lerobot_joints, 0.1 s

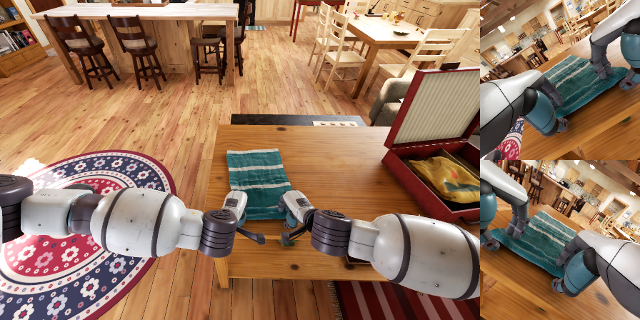R joints 62 60 -77 130 4 -64 82, 563 -159 809, 19 9 -98, 98 8 19, 32, tips 21 32 153, 30 84 155, 6 84 154. L joints 86 38 -104 126 5 -78 99, 563 -2 809, 19 -9 -98, -97 10 -20, 32, tips 21 -32 153, 30 -84 155, 6 -84 155. Torso joints 483. Base. Head 0 45. Camera 195 0 1449, 71 0 -71, 0 -100 0
{"right_j1.pos": 62.3, "right_j2.pos": 59.8, "right_j3.pos": -77.3, "right_j4.pos": 130.3, "right_j5.pos": 4.0, "right_j6.pos": -63.6, "right_j7.pos": 81.6, "right_grip.pos": 27, "right_thumb_x.pos": 21.2, "right_thumb_y.pos": 31.7, "right_thumb_z.pos": 153.0, "right_index_x.pos": 29.7, "right_index_y.pos": 84.2, "right_index_z.pos": 154.8, "right_middle_x.pos": 5.5, "right_middle_y.pos": 84.4, "right_middle_z.pos": 154.5, "left_j1.pos": 86.0, "left_j2.pos": 38.4, "left_j3.pos": -104.0, "left_j4.pos": 126.2, "left_j5.pos": 4.9, "left_j6.pos": -78.4, "left_j7.pos": 99.4, "left_grip.pos": 27, "left_thumb_x.pos": 21.1, "left_thumb_y.pos": -31.8, "left_thumb_z.pos": 153.4, "left_index_x.pos": 29.9, "left_index_y.pos": -84.3, "left_index_z.pos": 154.7, "left_middle_x.pos": 5.5, "left_middle_y.pos": -84.2, "left_middle_z.pos": 154.7, "t1.pos": 483.3, "forward.pos": 0.0, "left.pos": 0.0, "turn_left.pos": 0.0, "pan.pos": -0.1, "tilt.pos": 45.0}

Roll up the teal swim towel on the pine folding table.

{"right_j1.pos": 62.0, "right_j2.pos": 59.6, "right_j3.pos": -77.3, "right_j4.pos": 129.7, "right_j5.pos": 3.5, "right_j6.pos": -63.1, "right_j7.pos": 81.7, "right_grip.pos": 27, "right_thumb_x.pos": 21.4, "right_thumb_y.pos": 32.0, "right_thumb_z.pos": 153.0, "right_index_x.pos": 29.7, "right_index_y.pos": 83.9, "right_index_z.pos": 154.8, "right_middle_x.pos": 5.5, "right_middle_y.pos": 84.9, "right_middle_z.pos": 154.5, "left_j1.pos": 85.6, "left_j2.pos": 38.3, "left_j3.pos": -104.1, "left_j4.pos": 125.7, "left_j5.pos": 4.4, "left_j6.pos": -78.1, "left_j7.pos": 99.5, "left_grip.pos": 27, "left_thumb_x.pos": 20.9, "left_thumb_y.pos": -31.5, "left_thumb_z.pos": 153.4, "left_index_x.pos": 29.9, "left_index_y.pos": -83.9, "left_index_z.pos": 154.7, "left_middle_x.pos": 5.5, "left_middle_y.pos": -83.9, "left_middle_z.pos": 154.7, "t1.pos": 483.3, "forward.pos": 0.0, "left.pos": -0.1, "turn_left.pos": 0.0, "pan.pos": -0.1, "tilt.pos": 45.0}
